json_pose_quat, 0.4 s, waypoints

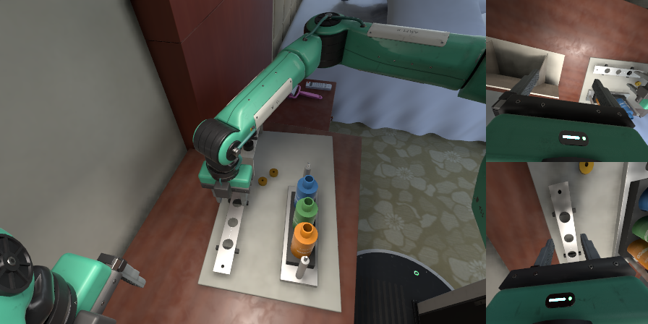R 618 -58 882, -1 0 -100, -100 -6 1, 54. L 663 253 1061, 0 0 -100, 0 -100 0, 110. Camera 472 228 1414, 22 -59 -78, -96 -26 -7
{"right": {"position": [0.618, -0.058, 0.882], "rotation": [0.004, 0.729, -0.684, -0.006], "gripper": 0.054}, "left": {"position": [0.663, 0.253, 1.061], "rotation": [0.000, -1.000, -0.001, 0.001], "gripper": 0.110}}

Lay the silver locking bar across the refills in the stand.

{"right": {"position": [0.616, -0.061, 0.811], "rotation": [0.003, 0.731, -0.683, -0.002]}, "left": {"position": [0.663, 0.252, 1.062], "rotation": [0.001, -1.000, -0.001, 0.001]}}
